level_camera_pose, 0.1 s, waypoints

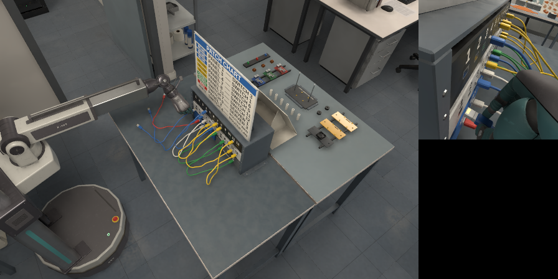R -106 1266 1136, 35 92 20, 50 0 -87, 0, tips 15 37 121, 16 62 122, 7 33 70, -8 28 64, -17 31 56. Base. Camera 1400, 0 80 59, 100 0 0
R474817534535592520550500413000t500500500i500500500m500500500r500500500l500500500 B500500500

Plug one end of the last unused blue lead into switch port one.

R473817534537590522556497417000t501508497i501493499r500500499l500500501
